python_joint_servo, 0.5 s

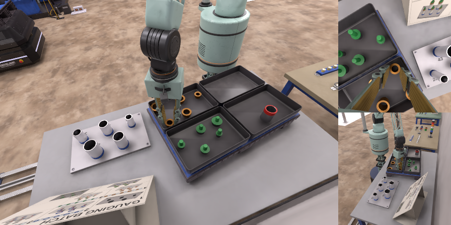R joints 139 49 105 0 26 -19, -545 -507 119, 0 0 -100, -87 49 0, 39. Torso joints 223. Base. Camera -647 -920 666, 16 62 -77, 94 -32 -7
arm.servo_j([2.419, 0.861, 1.830, 0.000, 0.453, -0.334])
arm.gripper.move(0.039)
torso.move(0.223)
base.move(0.000, 0.000, 0.000)

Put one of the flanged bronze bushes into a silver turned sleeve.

arm.servo_j([2.424, 0.783, 1.826, 0.001, 0.528, -0.349])
arm.gripper.move(0.030)
